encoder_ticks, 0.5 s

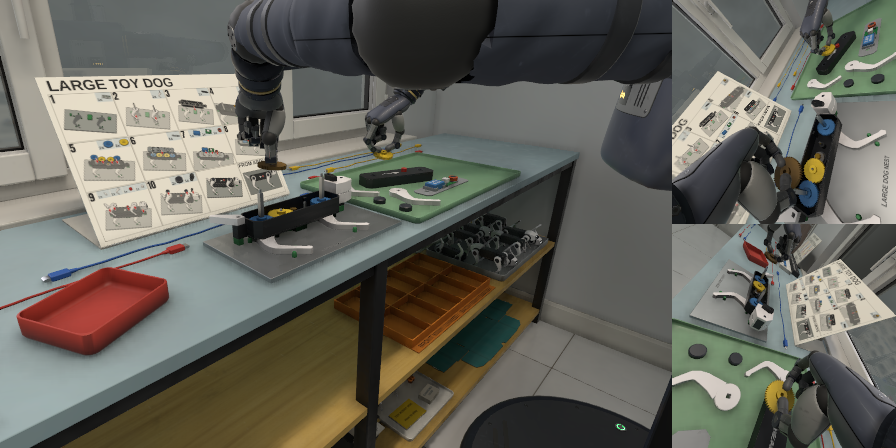R joints 78 75 -86 108 86 -47 -6, 517 -311 813, 2 -3 -100, 78 63 -1, 3, tips 18 34 107, 18 59 108, 6 45 63, -10 43 56, -22 42 51. L joints 87 28 -88 74 99 -55 -24, 636 49 857, 4 1 -100, -41 91 -1, 3, tips 18 -33 107, 18 -59 108, 7 -44 68, -10 -41 60, -22 -40 55. Torso joints 563. Base. Camera 337 670 1024, 27 -89 -37, -96 -29 2
2939,2896,1069,3282,3028,1508,1980,3,18,34,107,18,59,108,6,45,63,-10,43,56,-22,42,51,3042,2362,1052,2893,3178,1426,1775,3,18,-33,107,18,-59,108,7,-44,68,-10,-41,60,-22,-40,55,563,0,0,2048

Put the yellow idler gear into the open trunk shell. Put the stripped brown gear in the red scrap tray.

2983,2690,1065,3262,2902,1451,2220,0,18,40,103,19,53,105,6,45,64,-10,43,56,-21,42,52,3075,2440,998,2940,3057,1477,2046,0,17,-35,106,19,-55,107,7,-44,67,-10,-41,60,-21,-40,55,562,0,0,2048
